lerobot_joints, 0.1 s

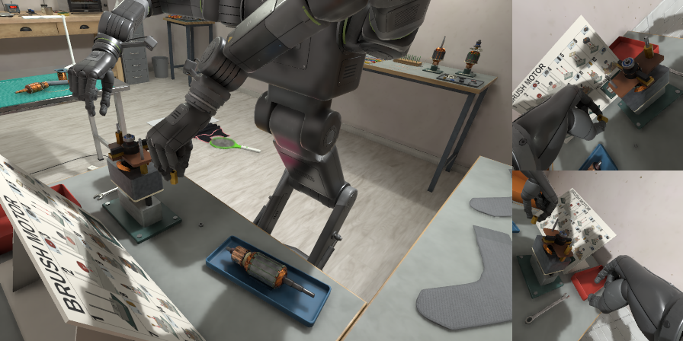R joints 95 79 -108 124 62 -26 26, 435 -244 1022, 25 17 -95, 79 54 30, 13, tips 15 27 124, 16 66 125, 6 43 74, -10 40 66, -21 39 59. L joints 113 22 -128 120 51 -57 105, 426 45 982, 0 0 -100, -98 18 0, 3, tips 15 -33 124, 16 -56 126, 7 -45 64, -10 -42 57, -22 -41 52. Torso joints 358. Base. Camera 694 490 1303, -64 -56 -52, -69 72 6
{"right_j1.pos": 95.0, "right_j2.pos": 79.4, "right_j3.pos": -107.8, "right_j4.pos": 124.5, "right_j5.pos": 62.1, "right_j6.pos": -26.3, "right_j7.pos": 25.8, "right_grip.pos": 13, "right_thumb_x.pos": 15.5, "right_thumb_y.pos": 27.0, "right_thumb_z.pos": 124.1, "right_index_x.pos": 15.7, "right_index_y.pos": 66.2, "right_index_z.pos": 125.0, "right_middle_x.pos": 6.4, "right_middle_y.pos": 43.3, "right_middle_z.pos": 73.6, "right_ring_x.pos": -9.8, "right_ring_y.pos": 40.1, "right_ring_z.pos": 65.8, "right_little_x.pos": -21.0, "right_little_y.pos": 38.8, "right_little_z.pos": 59.1, "left_j1.pos": 113.0, "left_j2.pos": 21.9, "left_j3.pos": -127.5, "left_j4.pos": 120.1, "left_j5.pos": 50.8, "left_j6.pos": -56.6, "left_j7.pos": 105.1, "left_grip.pos": 3, "left_thumb_x.pos": 14.6, "left_thumb_y.pos": -32.7, "left_thumb_z.pos": 124.2, "left_index_x.pos": 15.9, "left_index_y.pos": -56.2, "left_index_z.pos": 125.8, "left_middle_x.pos": 6.6, "left_middle_y.pos": -45.1, "left_middle_z.pos": 64.4, "left_ring_x.pos": -10.4, "left_ring_y.pos": -42.1, "left_ring_z.pos": 57.4, "left_little_x.pos": -21.6, "left_little_y.pos": -41.0, "left_little_z.pos": 52.3, "t1.pos": 358.1, "forward.pos": 0.0, "left.pos": 0.0, "turn_left.pos": 0.0}

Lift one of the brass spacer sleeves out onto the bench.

{"right_j1.pos": 100.2, "right_j2.pos": 72.3, "right_j3.pos": -107.0, "right_j4.pos": 124.8, "right_j5.pos": 63.6, "right_j6.pos": -37.3, "right_j7.pos": 32.9, "right_grip.pos": 16, "right_thumb_x.pos": 14.5, "right_thumb_y.pos": 25.4, "right_thumb_z.pos": 124.1, "right_index_x.pos": 14.7, "right_index_y.pos": 68.0, "right_index_z.pos": 124.9, "right_middle_x.pos": 6.0, "right_middle_y.pos": 43.3, "right_middle_z.pos": 74.6, "right_ring_x.pos": -9.8, "right_ring_y.pos": 40.5, "right_ring_z.pos": 66.4, "right_little_x.pos": -21.5, "right_little_y.pos": 39.2, "right_little_z.pos": 59.7, "left_j1.pos": 102.9, "left_j2.pos": 22.0, "left_j3.pos": -127.6, "left_j4.pos": 117.2, "left_j5.pos": 41.0, "left_j6.pos": -58.7, "left_j7.pos": 107.3, "left_grip.pos": 0, "left_thumb_x.pos": 15.1, "left_thumb_y.pos": -39.6, "left_thumb_z.pos": 122.4, "left_index_x.pos": 17.0, "left_index_y.pos": -47.7, "left_index_z.pos": 123.0, "left_middle_x.pos": 6.6, "left_middle_y.pos": -45.0, "left_middle_z.pos": 64.3, "left_ring_x.pos": -10.6, "left_ring_y.pos": -42.3, "left_ring_z.pos": 57.2, "left_little_x.pos": -20.7, "left_little_y.pos": -40.2, "left_little_z.pos": 52.8, "t1.pos": 358.9, "forward.pos": 0.1, "left.pos": 0.0, "turn_left.pos": 0.0}
